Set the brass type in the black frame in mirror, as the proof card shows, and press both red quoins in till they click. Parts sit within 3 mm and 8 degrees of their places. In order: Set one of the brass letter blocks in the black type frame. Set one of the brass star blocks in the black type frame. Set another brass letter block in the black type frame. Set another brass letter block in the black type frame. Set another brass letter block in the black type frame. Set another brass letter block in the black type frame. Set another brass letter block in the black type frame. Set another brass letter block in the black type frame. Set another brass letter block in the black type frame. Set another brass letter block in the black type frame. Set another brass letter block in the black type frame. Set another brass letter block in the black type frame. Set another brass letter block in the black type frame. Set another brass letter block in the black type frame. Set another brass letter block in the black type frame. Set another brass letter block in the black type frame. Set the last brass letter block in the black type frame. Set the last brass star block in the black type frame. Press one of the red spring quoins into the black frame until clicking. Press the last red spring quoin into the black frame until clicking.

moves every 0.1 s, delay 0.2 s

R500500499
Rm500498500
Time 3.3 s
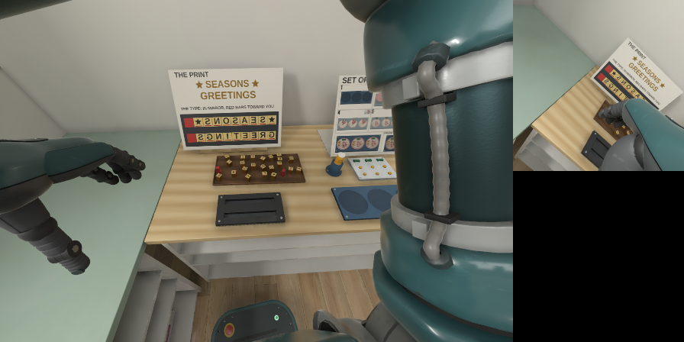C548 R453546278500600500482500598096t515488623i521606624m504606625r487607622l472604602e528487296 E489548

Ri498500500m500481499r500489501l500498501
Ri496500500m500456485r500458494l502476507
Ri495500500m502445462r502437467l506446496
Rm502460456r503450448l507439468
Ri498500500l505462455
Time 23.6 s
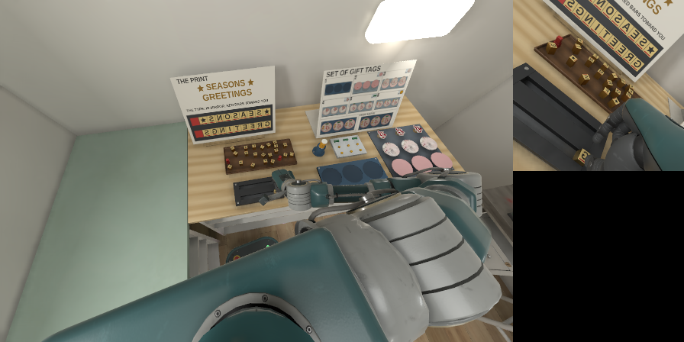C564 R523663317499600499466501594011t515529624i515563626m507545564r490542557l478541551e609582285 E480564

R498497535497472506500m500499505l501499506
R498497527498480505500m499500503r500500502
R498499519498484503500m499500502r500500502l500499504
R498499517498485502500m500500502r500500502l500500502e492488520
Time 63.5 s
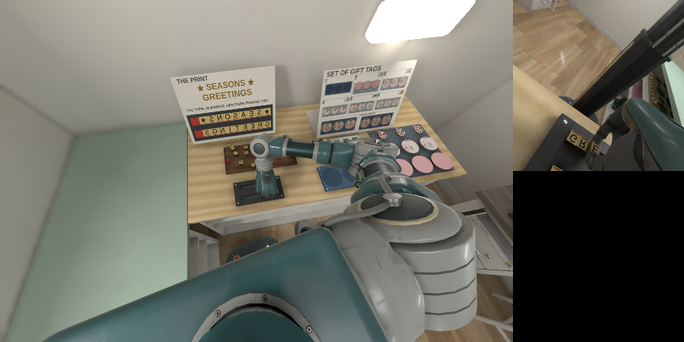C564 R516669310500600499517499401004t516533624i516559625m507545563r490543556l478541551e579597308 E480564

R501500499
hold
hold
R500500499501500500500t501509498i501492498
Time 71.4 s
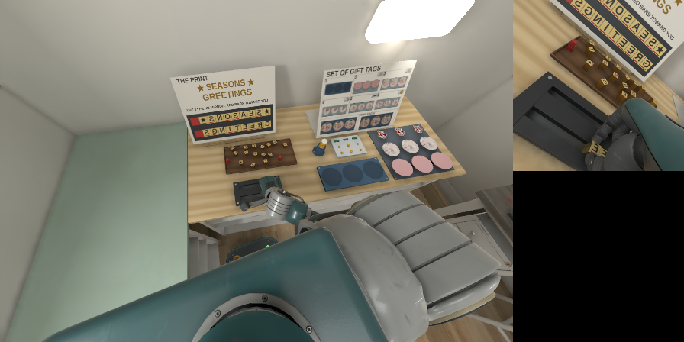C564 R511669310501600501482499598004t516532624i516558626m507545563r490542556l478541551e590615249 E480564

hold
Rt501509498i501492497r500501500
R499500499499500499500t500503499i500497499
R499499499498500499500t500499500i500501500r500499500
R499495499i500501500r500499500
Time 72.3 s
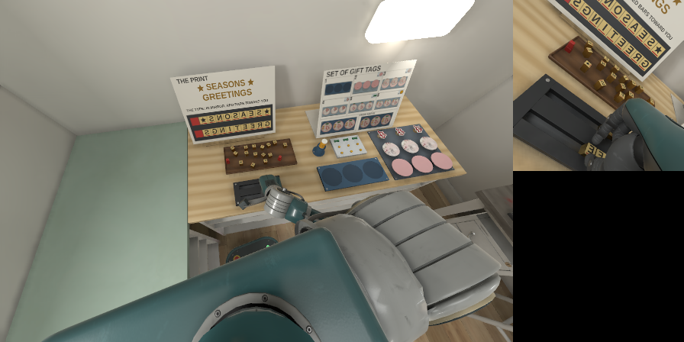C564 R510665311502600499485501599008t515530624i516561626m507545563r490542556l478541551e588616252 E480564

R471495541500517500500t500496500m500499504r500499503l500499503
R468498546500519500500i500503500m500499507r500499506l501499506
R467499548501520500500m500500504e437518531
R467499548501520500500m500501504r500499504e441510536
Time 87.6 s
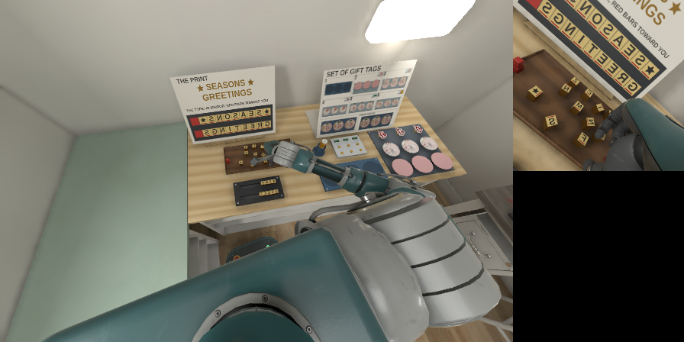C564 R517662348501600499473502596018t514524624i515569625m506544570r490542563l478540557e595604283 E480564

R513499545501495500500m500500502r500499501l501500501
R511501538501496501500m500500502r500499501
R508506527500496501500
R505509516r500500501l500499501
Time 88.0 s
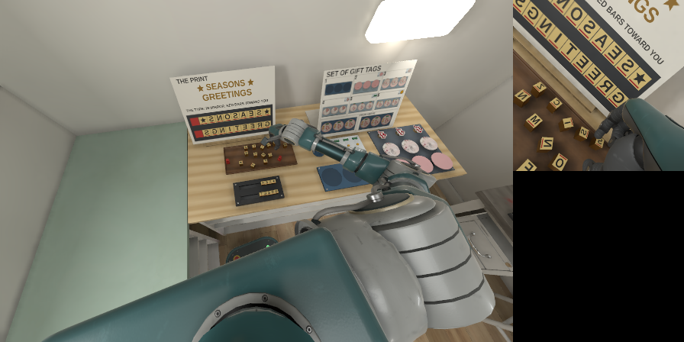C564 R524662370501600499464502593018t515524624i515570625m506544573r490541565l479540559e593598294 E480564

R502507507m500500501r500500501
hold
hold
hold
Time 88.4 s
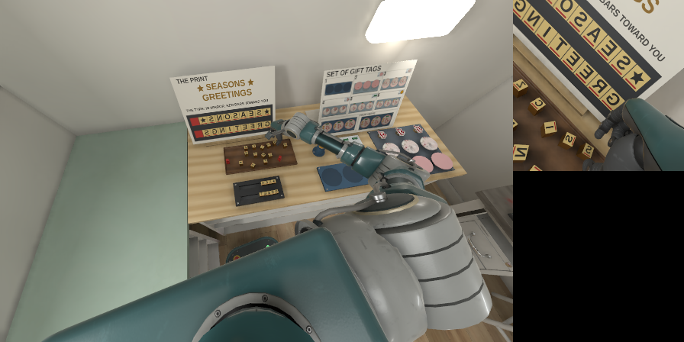C564 R525665375501600498462502592018t515524624i515570625m506544574r490540566l479539560e592598296 E480564

R499504498501499500500t500505500i500495500
R499509498501497500500
R499512498t500505500i500494500
R499511499t500505500i501494500
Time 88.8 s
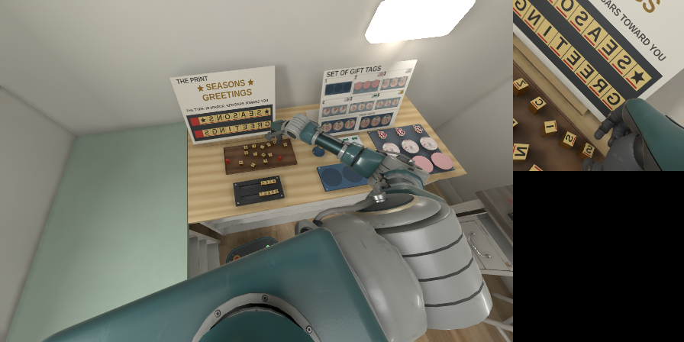C564 R525667375501600499460501592013t515527625i515566626m506544574r490540566l479539560e591599295 E480564

R499507499500501500500t500504500i501494500
R499502499t500504500i501494500
R499499500500502499500t500505500i500496500
R499498500t500504499i500496499
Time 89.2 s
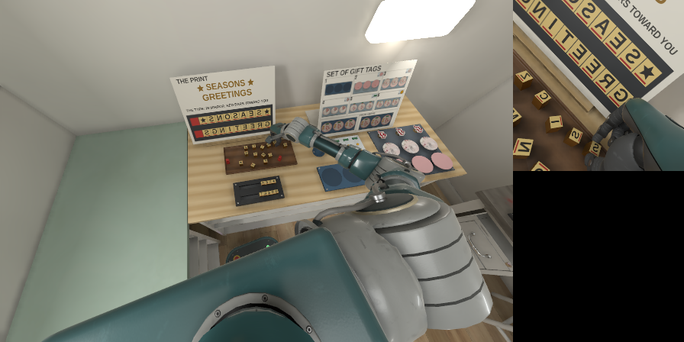C564 R525670375501600499460501592006t515531625i516560626m506544574r490540566l479539560e590600295 E480564

R499493499500501500500t500508497i501492497m500500498r500500498l500501498
R499486498t501512496i502488495m500500497r500500497l501500497
R498481493500501500500m500500497l501501497
R495480487500502500500t501512496i502488496m500500497r500500497l501501497
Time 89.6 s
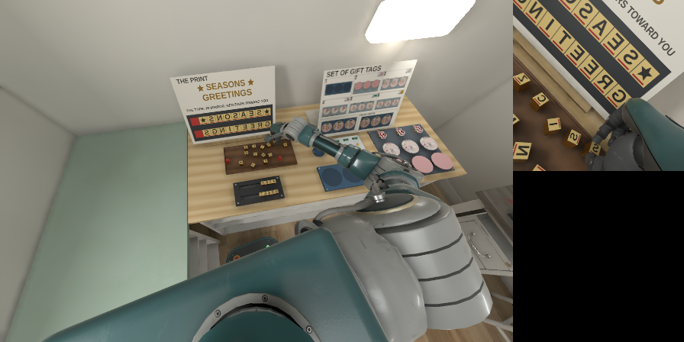C564 R525668375501600499461501592004t515532624i516559625m506544573r490540564l479539558e591599295 E480564

R490483475500503500500m500500497r500500497
R486488465500504500500m500500497r500500497l500500498
R482495454500505500500t501512497m500500497r500500497l500500498
R480498449500507500500e502511482
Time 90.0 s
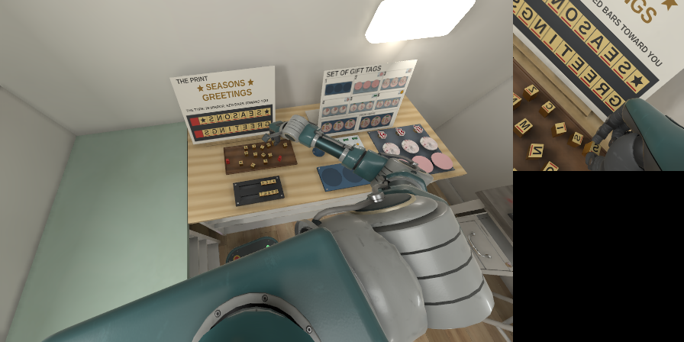C564 R521661366501600499465501594004t515533624i516559625m506544569r490540561l479540555e594599292 E480564

R479500446500507500500m500500497r500501497l500501498e499513481
R478500446500507499500
R478500446500506499500m500500497l500501498
R479500447500506500500m500500497r499501498
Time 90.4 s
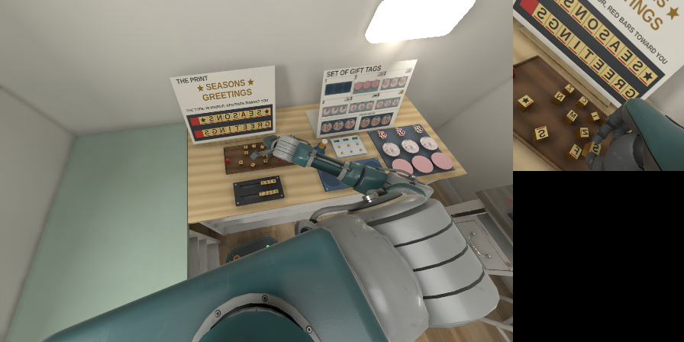C564 R513661345501600500474501597004t515533624i516559625m507544566r490541558l479541552e593605284 E480564

R481501452499506500500
R484503458499505500500
R488506470500504500500
R492509481
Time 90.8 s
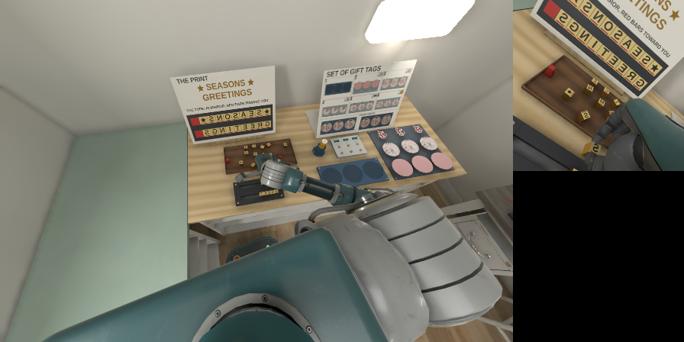C564 R506661325500600499483501598004t515533624i516559625m507544563r490542556l478541551e589613274 E480564

R496511491
R498511496
R500507499e501499502
R499502499e501498503
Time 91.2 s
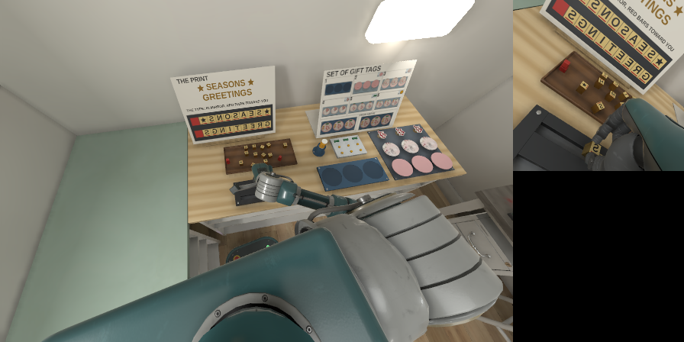C564 R504665320500600500484501599004t515533624i516559625m507544563r490542556l478541551e587615271 E480564

hold
hold
R500500499500500499500
R500501499501500498500
R501503499
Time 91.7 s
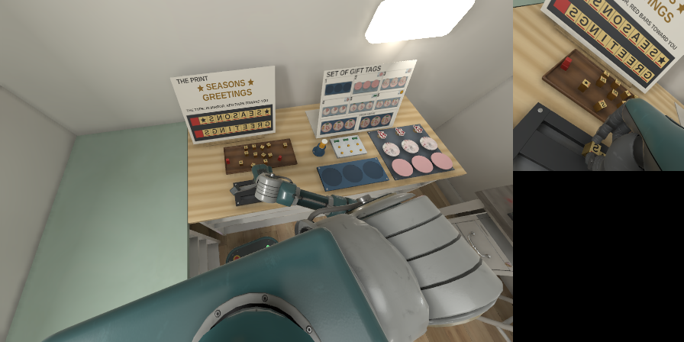C564 R504666320500600499484501599004t515533624i516559625m507544563r490542556l478541551e587615271 E480564

R502505499
R503508499
R502508500
R501505499
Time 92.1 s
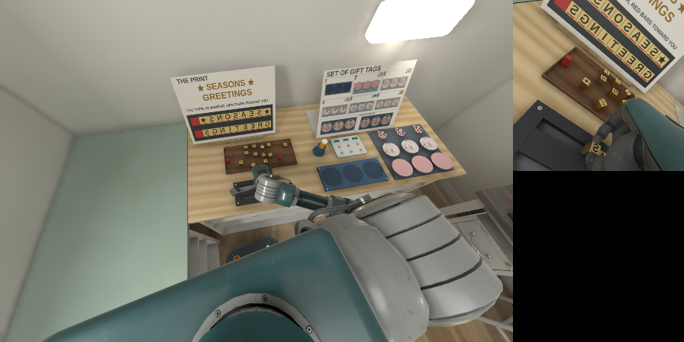C564 R504667320502600500484500599004t515533624i516559625m507544563r490542556l478541551e587615271 E480564

R501502499
hold
hold
hold
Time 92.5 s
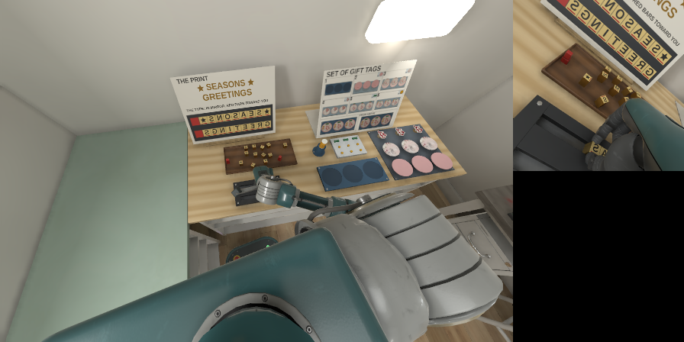C564 R505670321502600500484500599004t515533624i516559625m507544563r490542556l478541551e587615270 E480564

R500500499t501506498i501494498
R500500499499500500500t499500500i500499500
R500498498t500499500i500501500
R500495498t500499500i500502500
R502487503500499500500t500498500i500502500
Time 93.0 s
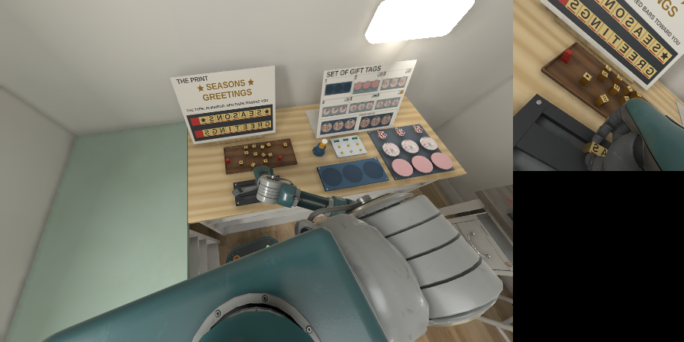C564 R505669320502600499484501599006t515531625i516560626m507544563r490542556l478541551e588615270 E480564

R504480512500498500500t500497500i499502500
R508481526500497500500t500493500i499508500m500500503r500500503l500499502
R513488538500496500500m500499504r500499503l501498505
R517494549500494501500m500499508r500499507l500499504e514478527
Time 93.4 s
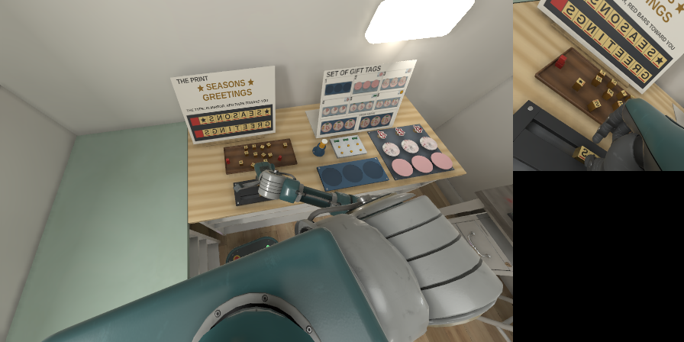C564 R507663326502600499482501598011t515528625i515564626m507544563r490542557l478541552e590612274 E480564

R519497555500494501500e513476528
R519499553500494501500m500500505l500500502
R516502545500495501500m499501503r500500502
R511506531m499500502r500500502
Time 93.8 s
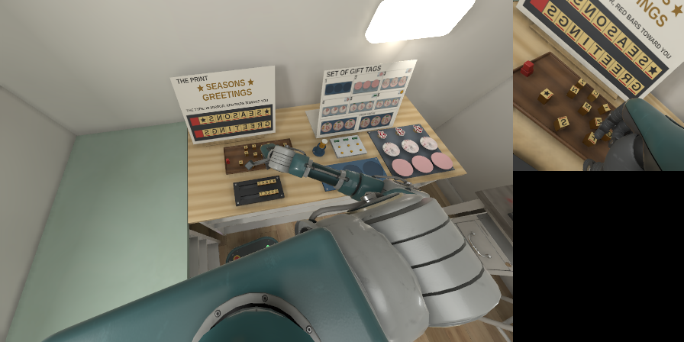C564 R515662347501600499474502596018t515524624i515569626m507543571r490541563l478540556e594604285 E480564

R507509519501498500500m500500502l500500502
R503506508r500500502
hold
Rl501500501
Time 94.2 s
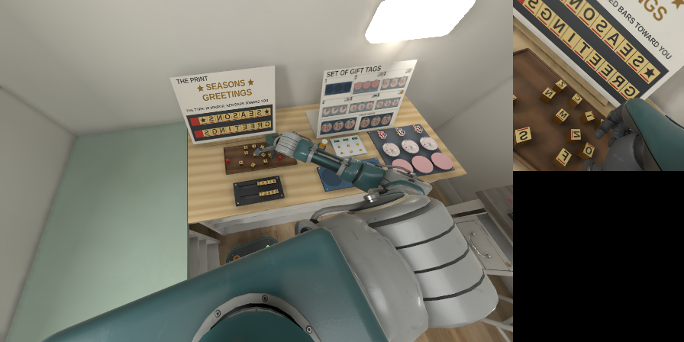C564 R519665357501600499470502595018t515524625i515570626m506543574r490541565l478540558e593602288 E480564

R499500498
hold
Rl500499501
R499502499t500506500i500493500
R499506499500501500500
R499510498500502500500i500493500
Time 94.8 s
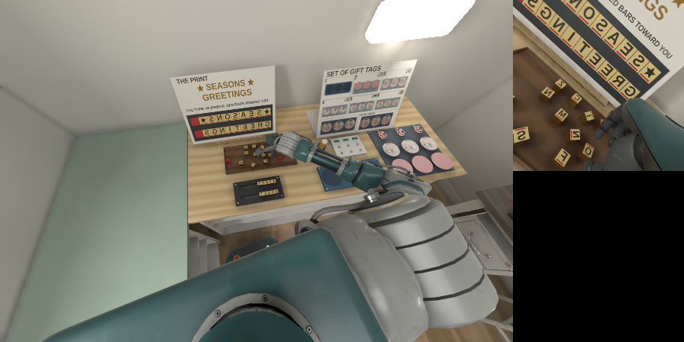C564 R518665357501600499470501596018t515524625i515569626m507543574r490541566l478539560e593602288 E480564

R500512498t501505500i501493500
R499510499t500504500i501493500
R499504500500499500500t500505500i500498500
R499500500500498500500t500503499i500495498
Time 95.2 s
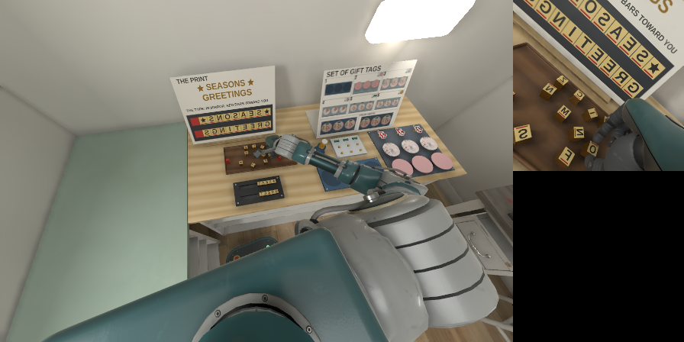C564 R519669357501600499472501596007t515530625i515561626m507543574r490541566l478539560e592604287 E480564

R500499500t501507498i501491497m500500499r500500498l501501498
R500496500500499500500t501511496i502487495m500500497r500500497
R499489500t501512496l501501497
R499483498501497500500t501513496i502487496m500500497r500500497
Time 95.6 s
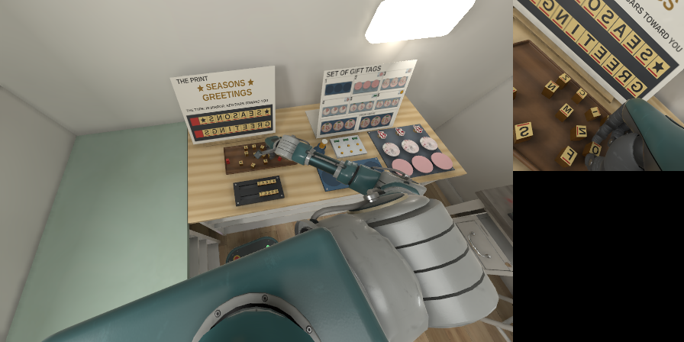C564 R518670357501600499470502596005t515531625i516559626m507543574r490541566l478539560e592604287 E480564

R498480495500494500500i502488496m500500497r500500497l501500498
R497481492500486500500m500500497r500500497l500500498
R494485489500477500500t502512497m500500497r500500497l500500498
R493491486500469500500
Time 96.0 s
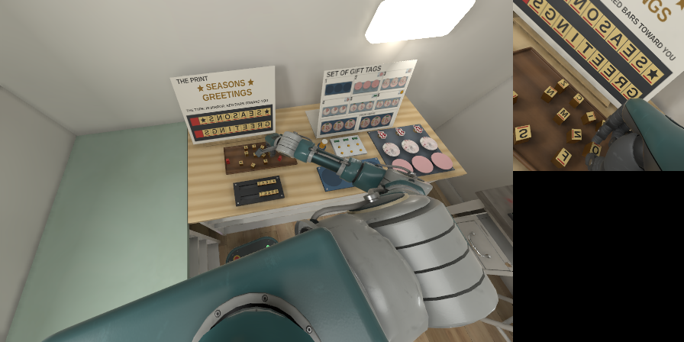C564 R518664356501600499464502593004t515532624i516558626m507543570r490541562l479540556e595599289 E480564

R491496482499463500500m500500497r500501497l500501498
R491499481499459500500
R491500480500458501500m500500497r500501497l500501498
R491499481500458501500
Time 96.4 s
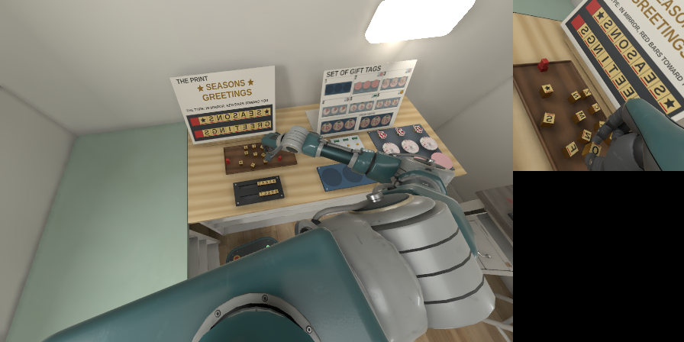C564 R515661350502600498427503568004t515532624i516558626m507544566r490541559l478541553e600589295 E480564

R491499481499458501500
R490499481499458501500m500501498r500501499l500501499
R490500480499458501500
R490499480500458500500
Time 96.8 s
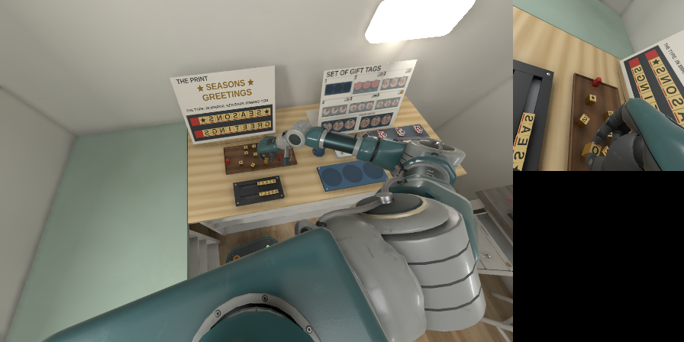C564 R512661343502600499401503515004t515532624i516558626m507544564r490542557l478541552e598585301 E480564

R490499480500458500500
R490499480499458500500
R491500480499458500500
R491500480500458500500
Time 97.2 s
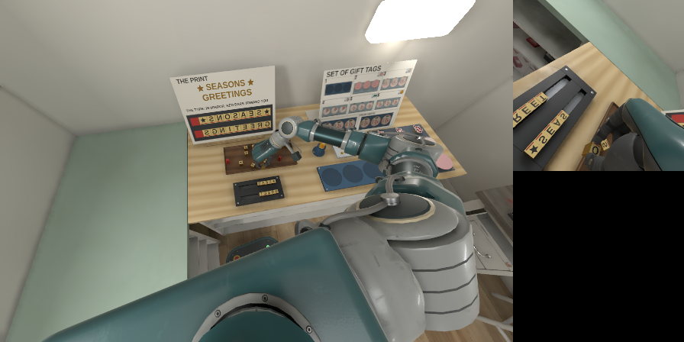C564 R509661335502600500410502457005t515532624i516558626m507545563r490542556l478542551e590589306 E480564

R490500480500458499500
R490499481500458499500
R490499481500458499500
R491500481500461499500e470502515
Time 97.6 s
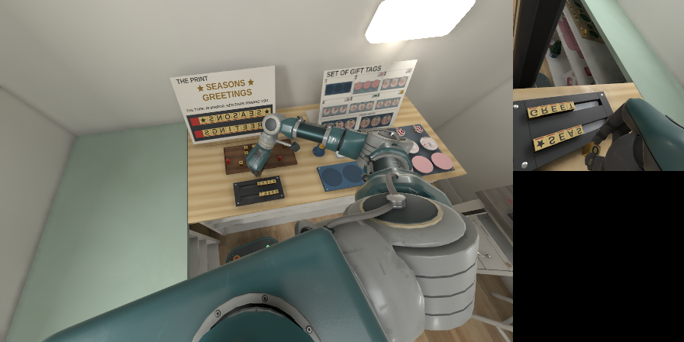C564 R505661327502600500450501413005t515532624i516558626m507545563r490542556l478542551e578592313 E480564

R492501483500465499500e473501513
R494504487500472499500
R496507491500481500500
R497509494500490500500
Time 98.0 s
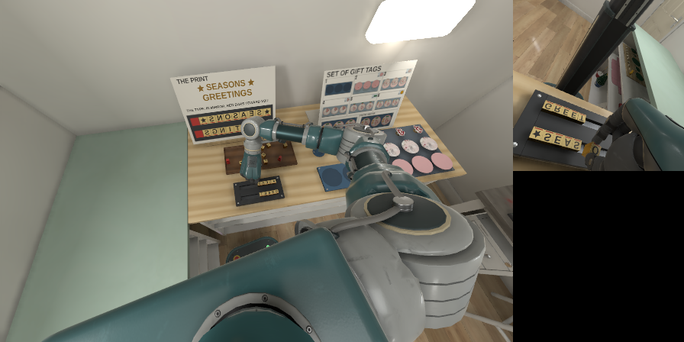C564 R502661321502600501502501400005t515532624i516558626m507545563r490542556l478542551e567594318 E480564

R499511497
R499509498500499499500
hold
hold
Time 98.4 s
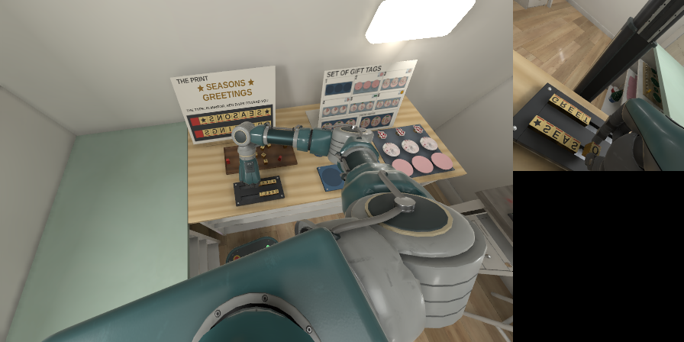C564 R501665319502600501515501401005t515532624i516558626m507545563r490542556l478542551e564595317 E480564

hold
R501500499500500501500
R502502500499499502500
R503504500499499502500
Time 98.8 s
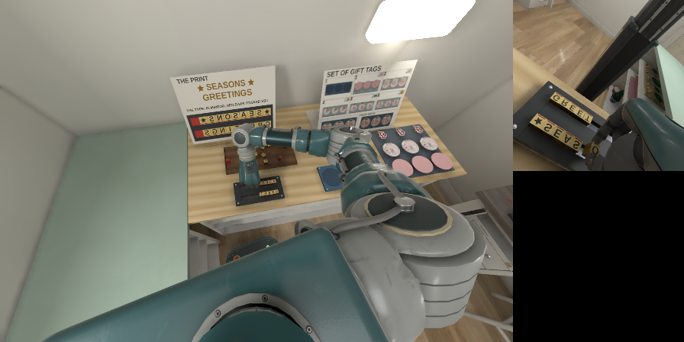C564 R501666319502600501515500401005t515532624i516558626m507545563r490542556l478542551e564595317 E480564

R503505500
R502507499
R502508499
R501506499
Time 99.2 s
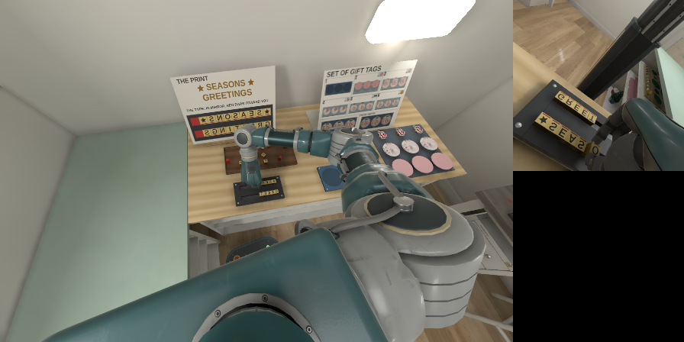C564 R502668319501600500516500401005t515532624i516558626m507545563r490542556l478542551e565596317 E480564

R502502499
hold
hold
hold
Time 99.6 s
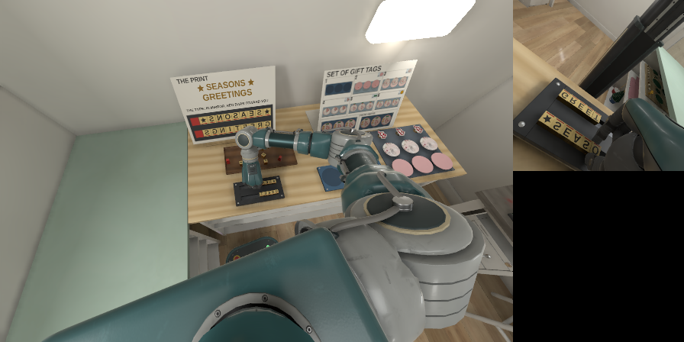C564 R503670319500600500516500401005t515532624i516558626m507545563r490542556l478542551e566596316 E480564

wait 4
R501500500t501506498i501494498
R501500500501500500500t501500500i500499500
R500498501t500499500i500501500
R500495502t500498500i500501500
R500487506500502500500t500498500i500501499
R501480512500505500500t500497500i500502499
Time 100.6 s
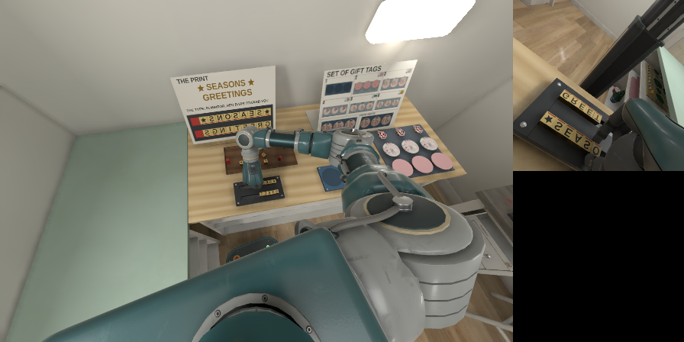C564 R504669320500600500516500401008t515530625i515561626m507545563r490542556l478542551e566596317 E480564

R503481526501509500500t500492500i499509499m500499504r500500503l501498502
R505487537500513500500t500495500i499509500r500499504l500499503
R507494547500517499500m499499508r500497504l501498505
R508498554500519499500i500501500r500499505l500499503
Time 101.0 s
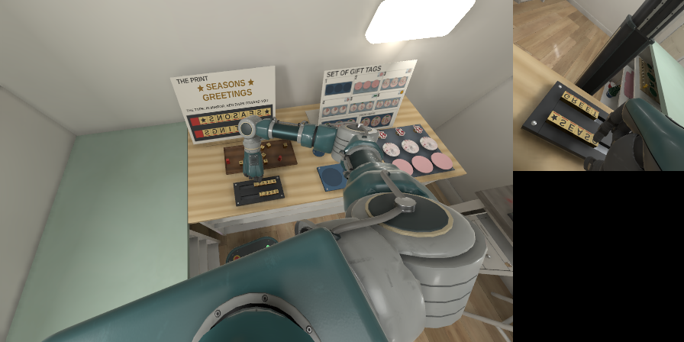C564 R505663328501600501507501400015t515525625i515566625m507544565r490542558l478541552e567593318 E480564

R508499557500520499500m500500502
R508500556500520499500m500500502r500500504l500500502
R507501551501518500500m500500502e476491513
R506502544501515500500r500500502
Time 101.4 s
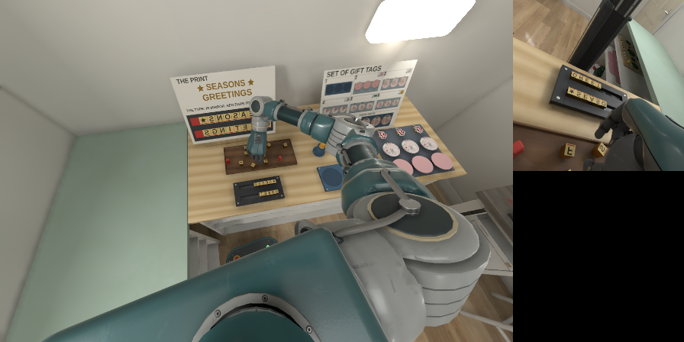C564 R509662353502600499476500403018t515524624i515570625m506543570r490541564l478540556e561590322 E480564

R505506531501511499500m500500502l500500502
R502509517501507499500
R501507506m500501502
R500502501l501499501
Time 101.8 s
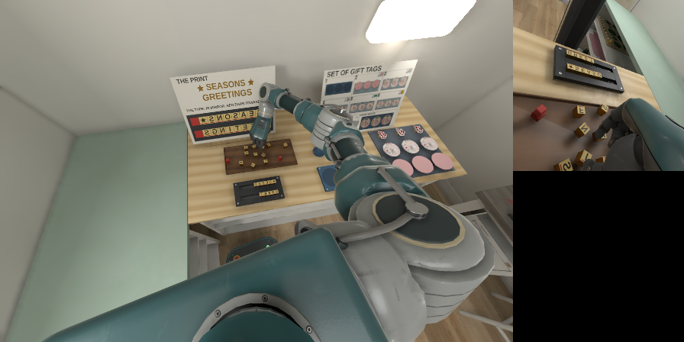C564 R511664367503600499460500409018t515524624i515570625m506543573r490540566l478540559e551588325 E480564

hold
hold
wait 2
R499499498
hold
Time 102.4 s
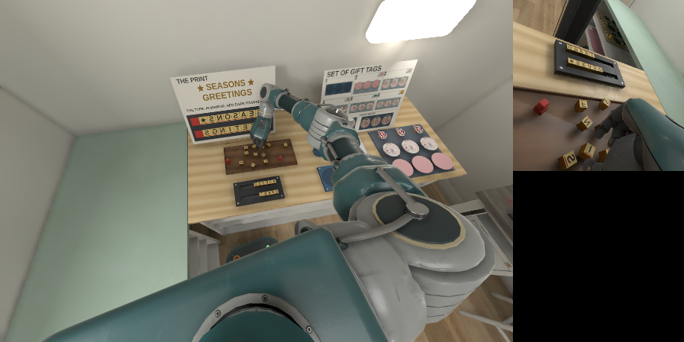C564 R511665368503600500459501409018t515524624i515570625m506543574r490540566l479539560e550588326 E480564

R499499498
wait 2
R499503498500499500500t500505500i500495500
R499507498500498500500
R499510498t500505500i500495500
R499511498t500505500i500495500
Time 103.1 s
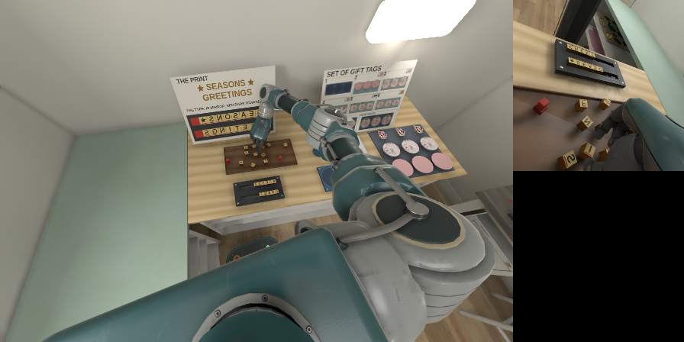C564 R511667368503600500461501408013t515527624i515566625m506544574r490540566l479539560e548588326 E480564

Rt500504500i500495500
R499502497501501500500t500505500i500495500
Rt500505500i501495500
R500498497500502500500t500501499i500498499
